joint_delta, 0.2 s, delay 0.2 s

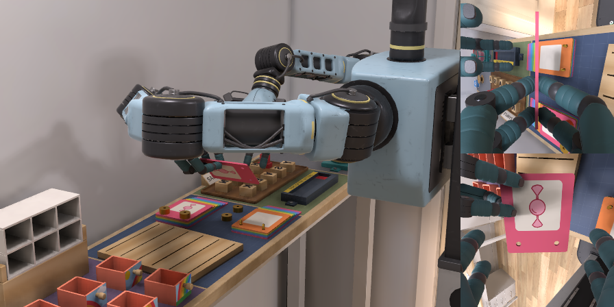R joints 75 49 -70 122 -77 64 -26, 382 -5 1018, -5 67 -74, 6 -74 -67, 103, tips 19 -59 131, 19 60 131, -19 60 131, -19 -59 132. L joints 99 51 -103 101 -38 62 120, 430 63 1000, -24 -73 -64, -5 67 -74, 0, tips 19 5 130, 19 -6 130, -19 -6 131, -19 6 130. Torso joints 672. Base. Camera -336 1298 1455, 48 -83 -29, -87 -50 -1

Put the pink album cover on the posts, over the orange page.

R468457461490437455519497t500503501i500497501m500497501r500503501 Lt500470478i500541462m500542461r500459462 B500500500
